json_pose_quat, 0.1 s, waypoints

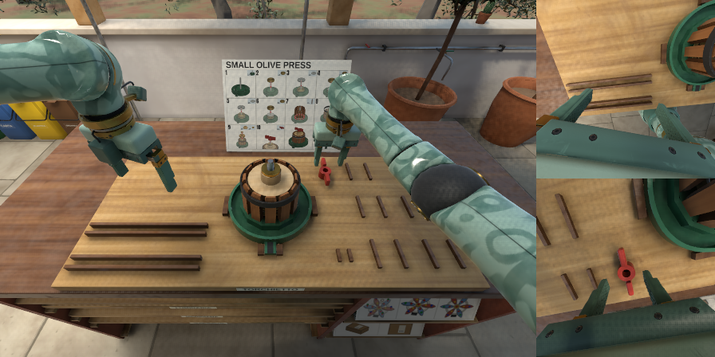R 621 -178 92, -1 0 -100, 0 100 0, 59. L 443 244 219, 0 0 -100, -34 -94 0, 110. Base. Head 0 48. Camera 138 0 553, 67 0 -74, 0 -100 0
{"right": {"position": [0.621, -0.178, 0.092], "rotation": [0.003, 0.001, -1.000, -0.002], "gripper": 0.059}, "left": {"position": [0.443, 0.244, 0.219], "rotation": [0.002, 0.985, -0.174, 0.000], "gripper": 0.110}, "base": [0.000, 0.000, 0.000], "head": [-0.001, 0.837]}

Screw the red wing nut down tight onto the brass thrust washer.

{"right": {"position": [0.622, -0.176, 0.072], "rotation": [0.002, 0.001, -1.000, -0.002]}, "left": {"position": [0.444, 0.244, 0.220]}, "base": [0.000, 0.000, 0.001], "head": [0.012, 0.837]}
